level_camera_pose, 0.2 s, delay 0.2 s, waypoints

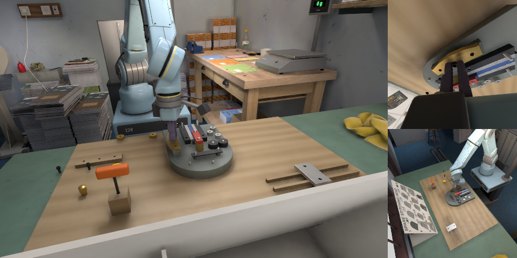R -68 273 520, 0 100 0, 14 0 99, 9. Camera 349, -2 44 90, 100 4 0
R483568380500600500514500599009

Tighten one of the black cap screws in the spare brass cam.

R482568380500600500582500557000
